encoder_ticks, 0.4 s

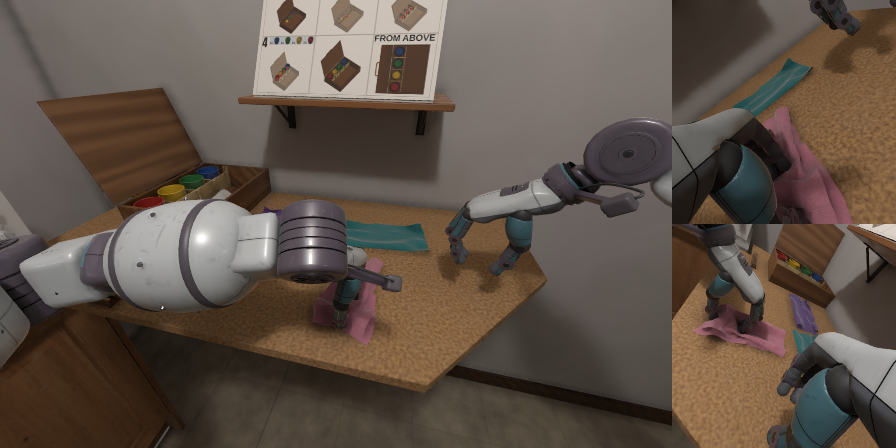R joints 110 60 -65 113 96 -69 -11, 681 -183 1007, 0 0 -100, 46 89 0, 40, tips 21 28 153, 30 88 155, 6 88 154. L joints 105 44 -74 133 47 -95 75, 611 57 920, 1 2 -100, -99 11 0, 50, tips 21 -19 153, 30 -89 154, 6 -88 154. Torso joints 355. Base. Head 10 32. Camera 247 15 1328, 84 14 -52, 17 -99 0
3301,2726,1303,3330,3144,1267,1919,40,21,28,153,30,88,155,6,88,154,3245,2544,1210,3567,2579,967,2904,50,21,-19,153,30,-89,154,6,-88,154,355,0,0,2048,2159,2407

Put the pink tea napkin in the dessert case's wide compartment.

3300,2725,1303,3329,3144,1267,1918,40,21,28,153,30,88,154,6,88,154,3244,2541,1209,3554,2576,973,2897,34,21,-27,153,30,-82,155,6,-81,155,355,0,0,2048,2157,2407
